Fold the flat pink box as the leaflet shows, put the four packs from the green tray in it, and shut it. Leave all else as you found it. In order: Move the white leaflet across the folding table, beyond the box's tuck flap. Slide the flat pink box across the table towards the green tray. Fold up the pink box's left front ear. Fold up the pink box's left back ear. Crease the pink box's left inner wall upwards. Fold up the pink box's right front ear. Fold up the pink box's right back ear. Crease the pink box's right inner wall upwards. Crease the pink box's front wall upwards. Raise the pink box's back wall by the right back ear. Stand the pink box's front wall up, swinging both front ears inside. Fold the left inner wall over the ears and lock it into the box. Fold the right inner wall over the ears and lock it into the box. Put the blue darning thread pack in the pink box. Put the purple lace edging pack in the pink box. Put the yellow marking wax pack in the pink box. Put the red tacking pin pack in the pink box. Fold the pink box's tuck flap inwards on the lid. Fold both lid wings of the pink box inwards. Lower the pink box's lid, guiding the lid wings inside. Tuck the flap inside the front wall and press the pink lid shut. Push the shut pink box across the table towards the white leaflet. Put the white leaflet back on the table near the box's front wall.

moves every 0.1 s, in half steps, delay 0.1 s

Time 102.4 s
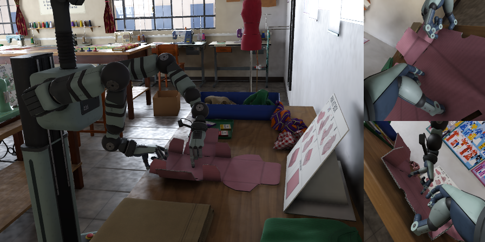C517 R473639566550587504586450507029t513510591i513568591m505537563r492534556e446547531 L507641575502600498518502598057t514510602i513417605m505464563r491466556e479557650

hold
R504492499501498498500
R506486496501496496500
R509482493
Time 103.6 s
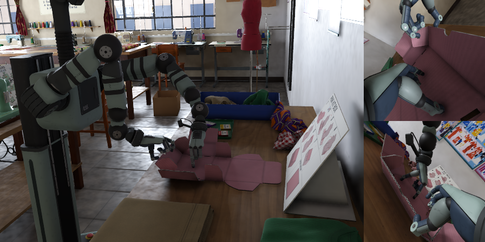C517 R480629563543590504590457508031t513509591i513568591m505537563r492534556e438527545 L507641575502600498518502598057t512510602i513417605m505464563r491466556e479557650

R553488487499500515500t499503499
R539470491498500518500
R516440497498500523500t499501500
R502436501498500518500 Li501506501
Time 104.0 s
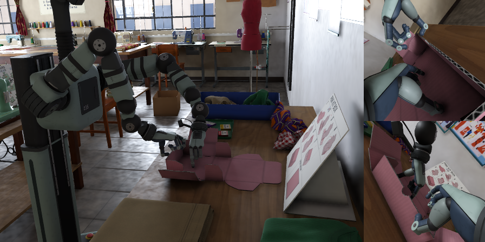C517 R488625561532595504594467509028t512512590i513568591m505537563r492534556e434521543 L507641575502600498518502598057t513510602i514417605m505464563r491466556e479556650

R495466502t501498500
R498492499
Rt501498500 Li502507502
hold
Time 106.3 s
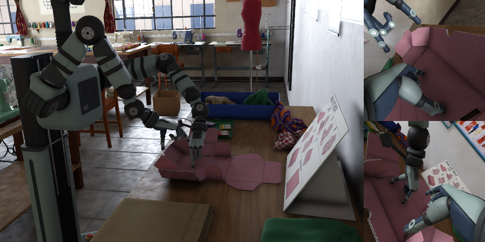C517 R488617561525597503596475509059t514491604i513588604m505537563r492534556e426513544 L507641575502600498519502598056t513510602i513418606m505464563r491466556e479556650

hold
R512494485496484505500t500507501i500492502 L492496504501490503500
R524484468491466507500t500511501i500488502 L492470499501476503500e496482522
R527478459489458507500t500512501i500487501 L495462485499458502500t502499501e496482522
R525478460490456505500t500511500i500489500 L493474478500446500500t498503501i499492499e497488514
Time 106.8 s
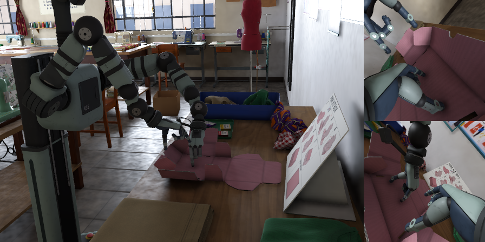C517 R491616558521598502596479520050t513496604i513582605m505537563r492534556e425513538 L507639576501600499511501599050t515506603i514423606m505464563r491466556e479555652

R526480463488456504500t500511500i500490500 L493488478500440500500t497503500i499488497
R530484464487458506500t500511500i500490500 L495494479500438500500t497503499i499490497
R536492464487458506500m500500499r500500499 L497496478502436501500t499502500
R542498464488458504500t500498500i500500499r499500500 L497494478502436501500i500496499
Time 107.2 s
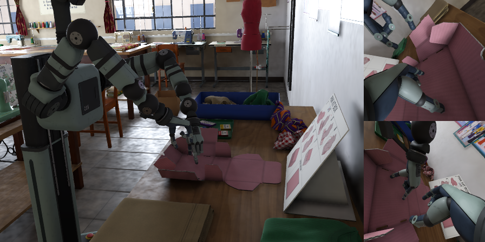C517 R497612550517598500585485550030t513510605i513568606m505537563r492534556e424515528 L506635571501600499470501595057t513509603i513415605m505464563r491466556e479552653

R549506464487460502500t500499500i500499500r499500500 L496494475502438501500
R554512468487460502500r500500501 L496498475502438501500e495502441
R559520470487460500500t500513498i501486498m500500499r501500499 L499514474500444500500e496518433
R564524474488462498500t500501500i500499500m500500501r501500500 L502532475500454500500e496530435
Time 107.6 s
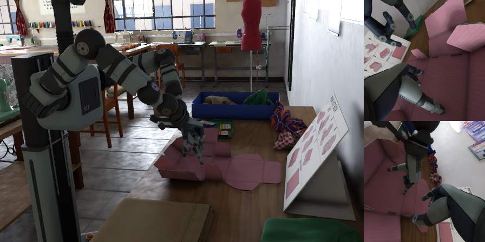C517 R507612542515599496567493574027t513511605i513565605m505537562r491534555e430524524 L505634566501600500432500573060t513511603i513412604m505464563r491466556e478551643

R566528475488464498500t500502500i500501500m500500501 L502544484500474500500e498536451
R559526476488468498500t499497501i499506501 L499542496e502532477
R535516485492480499500 L497526503
R512504496496492499500 L495518507502500501500
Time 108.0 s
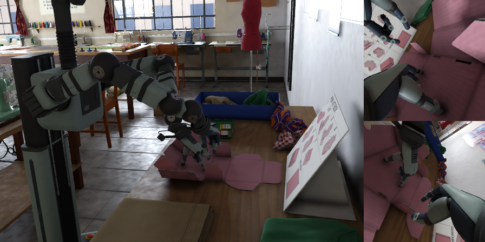C517 R521618536518598492545499589022t513515605i513562605m505537563r492534555e440541522 L506641562501600500418501557061t512512603i512412604m505464563r491466556e477556634

Lt500498501
Li500499500
R502502501t500504500i500497500 Lt501498501
R503524503t500508500i500494500
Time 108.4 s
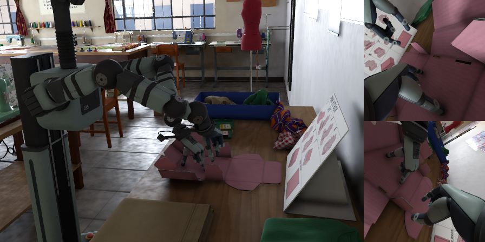C517 R522619535518598491542500591024t512514605i512564606m505537563r492534555e442545522 L506641562501600500417501556061t512512603i512411604m505464563r491466556e477556634

R502546505501500498500i500494500 Lt501498501i501499500
R501560504t500507500i500494500
R501556503t500506500i500494500
R501536503t500505500i500494500 Lt502497501
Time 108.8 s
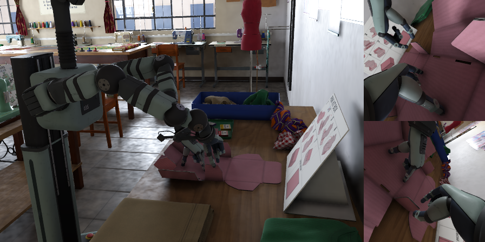C517 R523626536519598491542500591013t512522605i513558606m505537563r492534555e443550522 L506641562501600500417501556061t512511603i513411604m505464563r491466556e477556634

Rt500506500i501494500
R499500502t500506500i501494500
Rt500506500i501494500
Rt500507500i501494500
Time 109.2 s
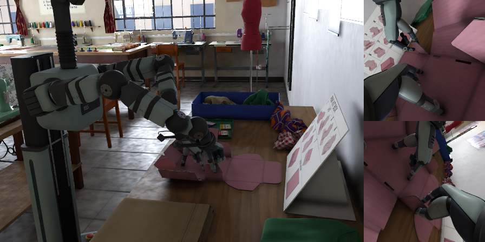C517 R523631536519598491542500591002t513529605i513550606m505537563r492534555e444553522 L506641562501600500417501556062t513511603i513411604m505464563r491466556e477556634

Rt500506499i501494499
R500500500t501510497i501491497m500500499 Lt502496501
R497498501t502520491i503480491m500500497r500500498
R489488507t504530484i506471483 Li501500500
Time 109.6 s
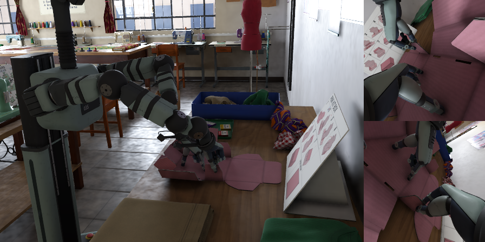C517 R523631536519598491542500591000t513534605i514545606m505537562r492534555e444553522 L506641562501600500417501556062t513511603i513411604m505464563r491466556e477556634

R476478513t505531482i507470481m500500497r500500497
R467476516i507469481m500500497
R460478516i507469481r500500498 Lt501495501
R457486514m500500497r500500498 Lt501494501
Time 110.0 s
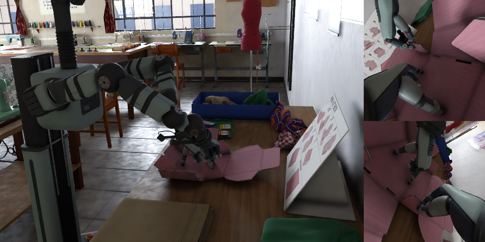C517 R519629538519598491542500591000t512536604i514545606m505537558r492534552e443546523 L506641562501600500417501556062t513512603i513411604m505464563r491466556e477556634

R453494513t506529483r500500498
R453504513 Li500501500
R454514516i507468480m500500498r500500498 Lt501494501i499501500
R457522514 L501518504
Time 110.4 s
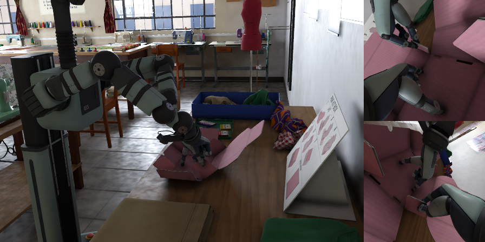C517 R511627540520597491542499591000t511537604i514545606m505537556r492534550e440538524 L506641562501600500418501557061t513511603i514410604m505464563r491466556e477556634

R457530512 Lt501495501
R467534509t507528484m500501498r499501499 Li498502500
R476536506
R489528502 Li498503501
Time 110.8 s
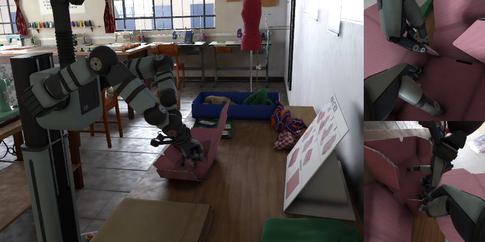C517 R503630542521597491542499591000t511537604i514545606m505537554r492534548e438535525 L506641562501600500418501557061t512511602i514410603m505464563r491466556e477556634

R496520501r500501499 Li499504501
R501514498499500502500 Lt502496501i499506502
Li499508502
Li499509503
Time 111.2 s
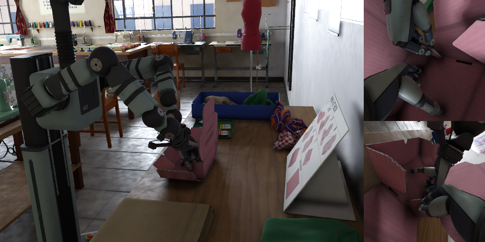C517 R502632543521598492542499591000t512537604i514545606m505538553r491535547e439536525 L506641562501600500418501557061t512511602i513410603m505464563r491466556e477556634

Li499510503
Lt503495501i499511503
Li499512502
hold
Li499512502
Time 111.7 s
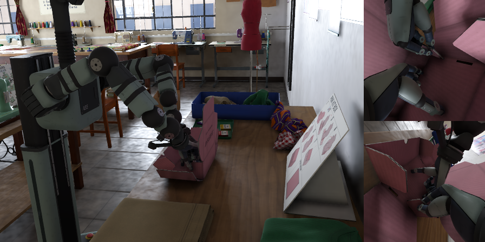C517 R502632543521597492542499591000t512537604i514545606m505538553r491536547e439536525 L506641562502600500418501557060t513511602i513413604m505464563r491466556e477556634

hold
L497512508t501489503i500513503
L496474511t500487503i500511502
R501512498 L492428516t499484502i500513501
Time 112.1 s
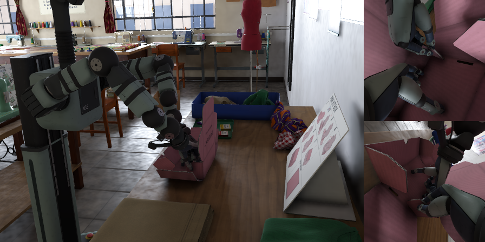C517 R502632543520598492542499591000t512537604i514545606m505538553r491536547e439536525 L506641562502600500418501557055t514508603i512416605m505464563r491466556e477556634

L491394518500506500500t499487500i500509499
L487392525500514500500t499491499i500507499e489436554
L485418543500534500500t500492500i500503500e495458581
L481450559500552500500t500497500i500505500e497478605
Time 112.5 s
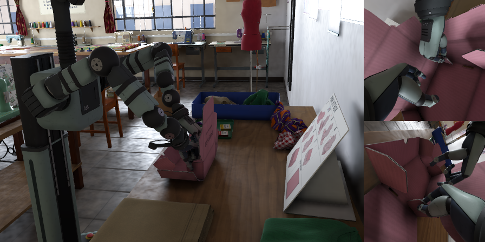C517 R502632543521597492542499591000t512537604i514545606m505538553r491536547e439536525 L504621567501600500422501562031t512491604i512431605m505464563r491466556e475544641

L480476567500562500500t500497500i500505500e497496609
L480488567499566502500t500497500
L481496565499566502500t501495499i501506499m500500499
L482496564500564500500t501482496i502518496m500500498r500500498
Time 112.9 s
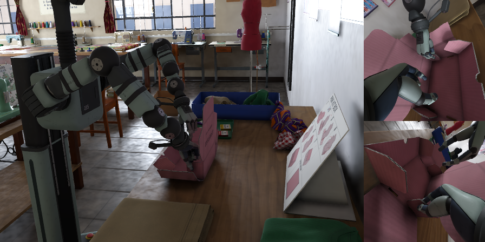C517 R502632543520598492542499591000t512537604i514545606m505538553r491536547e439535525 L500616580501600500456500590024t513487605i512436605m505464563r491466556e474541663

L482496564501564498500t500499500i500501500m500499500r500501500
L482496564500566500500t499504501i499494501m500500501
L482498564500566500500m500500501r500500501
Rt506528484r500501500 L483496560500560500500e489502526
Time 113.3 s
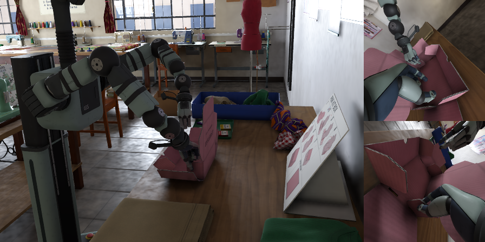C517 R502632543521597492542499591000t512537604i514545606m505538553r491536547e439536525 L496615594501600500501500600019t512483604i513438605m505463562r491467555e471543677

L488498538500538500500t500502500e495504513
hold
hold
hold
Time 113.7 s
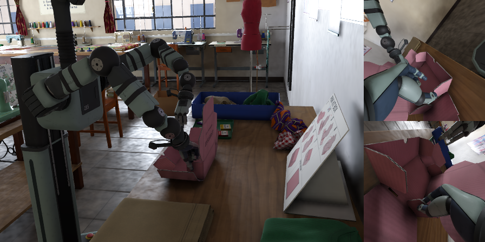C517 R502632543520598491542499591000t512536604i514545606m505538553r491537547e439536525 L494615600501600499524501597023t512485604i513436605m505463563r491466556e469543681

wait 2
L501500498
L501502498
L501502498
hold
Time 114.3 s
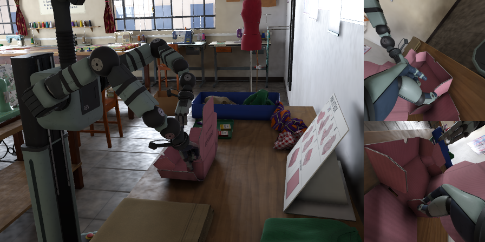C517 R502633543521597491542499591000t512536604i514545606m505538553r491537547e439536525 L494615600501600499523500597023t512485604i513436605m505463563r491466556e470543680

hold
hold
L499524497t500496500i500503500
L499548496t500495500i500504500
L499562496t500495500i500504500
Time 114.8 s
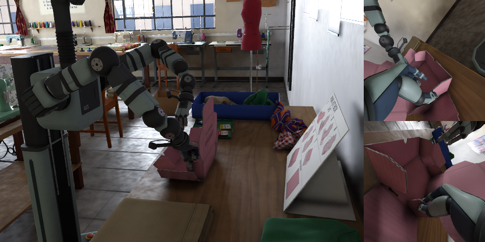C517 R502633543521597491542499591000t512536604i514545606m505538553r491537547e439536525 L494618600501600499523500597020t512484604i513438605m505464562r491466556e470544680

Rt507528485 L499558497t500496500i500504500
L498536499t500496500i500504500
Lt500496500i500504500
Lt500496500i500504500
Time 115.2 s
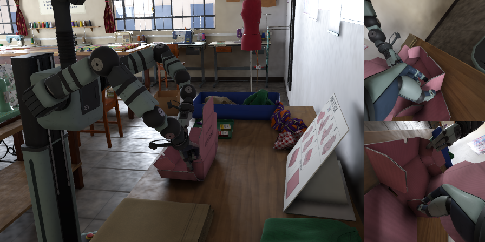C517 R502632543521597492542499591000t512536604i514545606m505538553r491537547e439536525 L494628599501600499523500597013t512478604i513442605m505464562r491466556e473548678

Lt500496500i500504500
Lt500496500i500504500
Lt500496500i500505500
Lt500496500i500505500
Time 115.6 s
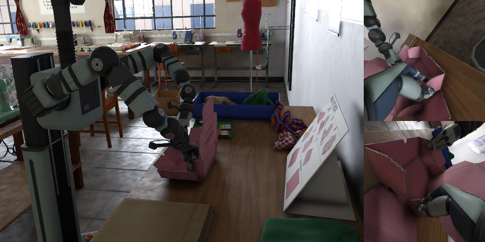C517 R502632543521597491542499591000t512536604i514545606m505538553r491537547e439536525 L494628600501600499523500597006t513474604i513447605m505464562r491466556e473548678

L501500496t500496500i500505500
L516504491t500496500i501505500
L533510484t500496500i501505500
L542516483t500495500i501505500
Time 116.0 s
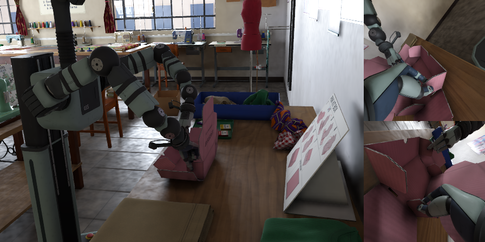C517 R502632543521597491542499591000t512536604i514545606m505538553r491537547e439536525 L497628598501600499523500597000t513469605i514453606m505464562r491466556e473549677

L543520486t500495500i501504500
L538526488t500494498i501507497
Ri507468479 L529526491t502483492i503518491m500500498r500500498
L515518495t503473485i505527483m500500497
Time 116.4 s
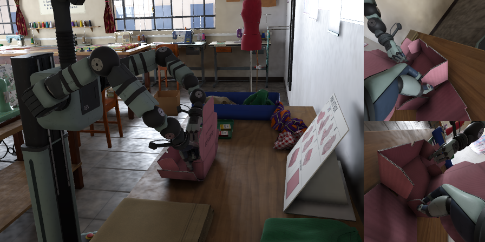C517 R502632543521597491542499591000t512536604i514545606m505538553r491537547e439536525 L505633596501600500523500597000t513467605i514456606m505464562r491466556e476552670

Lt504470483i506528482r500500497
Lm500500497
Lr500500498
L501502498m500500497r500500498
L504506499
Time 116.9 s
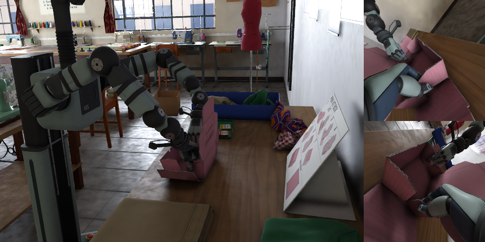C517 R502633543521597491542499591000t512535604i514544605m505538553r491537547e439536525 L506634595501600499523500597000t513466604i514457605m505463558r491466552e477553668

L507510498m500500497r500500498
L508514496
L508514496m500500498r500499498
hold
